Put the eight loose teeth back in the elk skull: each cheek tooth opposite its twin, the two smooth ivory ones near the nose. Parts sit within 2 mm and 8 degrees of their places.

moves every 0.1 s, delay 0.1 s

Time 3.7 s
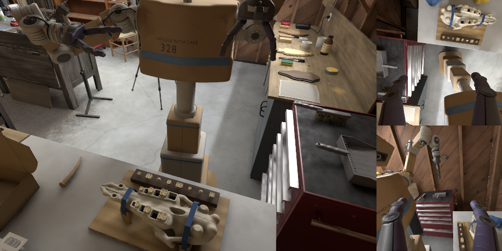C539 R440559421599507489488520403126t500426646i500574647e369587475 L545561408500600500401500514126t500575646i500426647e579497453

B541542500
B539541500
B537538501
B534535501
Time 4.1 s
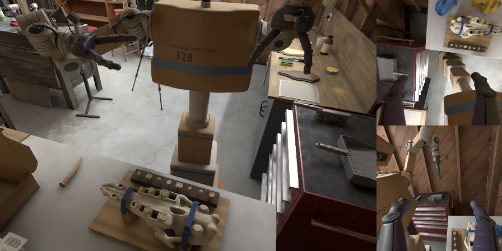C539 R456559400599507489488520403126t500426646i500574647e384587455 L561561387500600500401500514126t500575646i500426647e594497432

B529530500
B523524500
B518519500
B512512500
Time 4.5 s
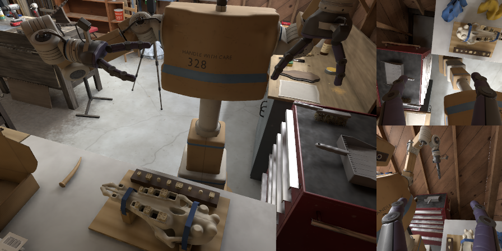C539 R468559386599507489488520403126t500426646i500574647e395587441 L572561372500600500401500514126t500575646i500426647e606497418

B505505500
hold
hold
hold
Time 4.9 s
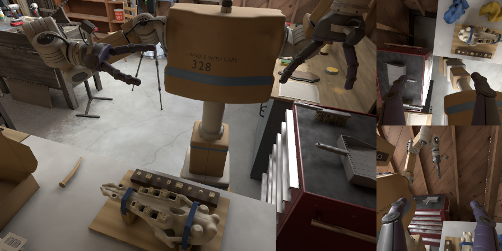C539 R470559383599507489488520403126t500426646i500574647e398587437 L575561369500600500401500514126t500575646i500426647e609497415

hold
hold
hold
hold
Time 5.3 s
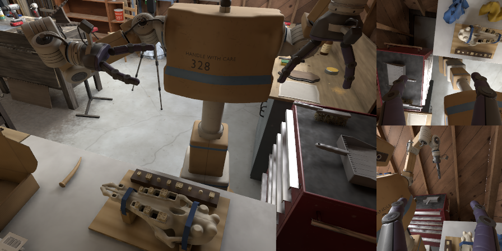C539 R470559383599507489488520403126t500426646i500574647e398587437 L574561369500600500401500514126t500575646i500426647e608497415

hold
hold
R503503500497500502500t500504500i500496500
R506507498493500504500t500512500i500488500
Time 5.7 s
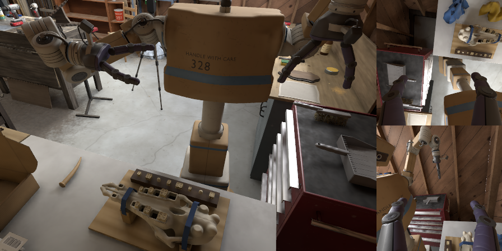C539 R470559383599507489488520403126t500426646i500574647e398587437 L574561370500600500401500514126t500575646i500426647e608497415

R508513496488500507500t500512500
R509518495484500509500t500510499i500490499e495492504
R510526494480499512500t500507500i500490500e494490505
R510531494476498515500t500505500i500489500e497492501
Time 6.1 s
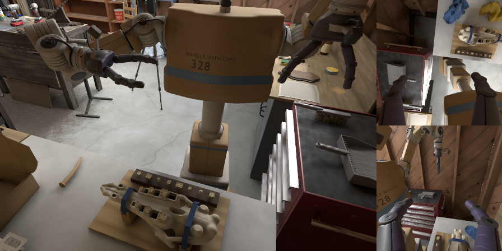C539 R472565381598514488487503401106t500439646i500561647e397585437 L574561369500600500401500514126t500575646i500426647e608497415

R510535494473496517500t500505500i500488500e500495497
R509537495472495518500t500506500i500489500e501498497
R507539497472493518500t500507500i500489500
R505538499472491519500t500508500i500488500
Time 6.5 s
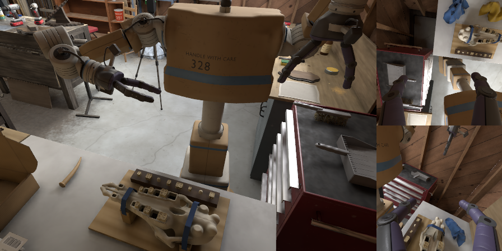C539 R476581378594531484496463407086t500446646i500548647e397583438 L574561369500600500401500514126t500575646i500426647e608497415

R503537501473489519500t500508500i500495500
R501537502474488519500t500508500i500495500
R499538504474486519500t500508500i500497500
R498537505475485518500t500508500
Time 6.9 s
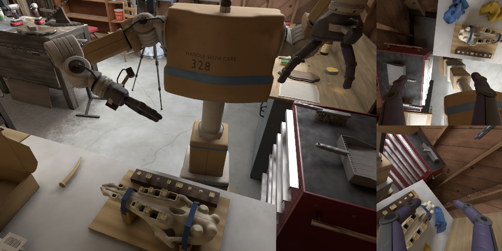C539 R476599377586549482524432431067t500456646i500539647e397583437 L574561369500600500401500514126t500575646i500426647e608497415

R497537507476483519500t500501500i500493499
R495536508477482519500t500508499i500483497
R493534510479480518500t500502500i500501500
R492534511480479518500
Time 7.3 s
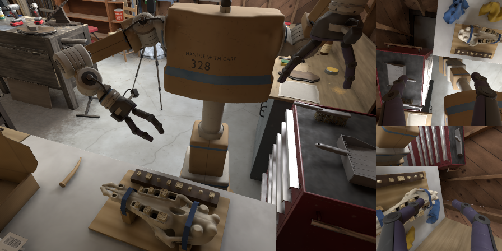C539 R474616379575564482557424468052t500462646i500531646e397584438 L574561369500600500401500514126t500575646i500426647e608497415

R491534512480477518500i500509501e498496501
R490532514480477517500e497495503
R488531516481476517500e498498504
R488530517483475517500
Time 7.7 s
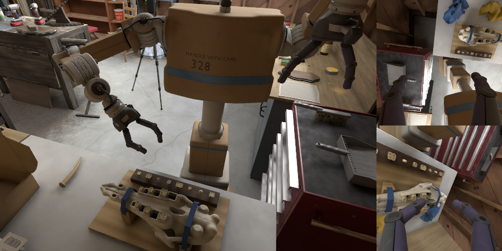C539 R469632384563576483578438512055t500464646i500535646e396583440 L574561369500600500401500514126t500575646i500426647e608497415

R487529517485474516500
R486528518486473516500
R486526520486472516500
R485524521488471515500
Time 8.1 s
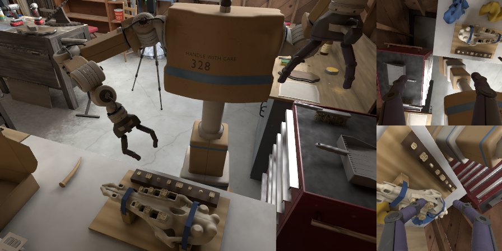C539 R463645391549586486576465555056t500464646i500536646e395584442 L574561369500600500401500514126t500575646i500426647e608497415

R485523521490472514500
R485520520491473513500
R488516518492477510500
R490512515494481508500
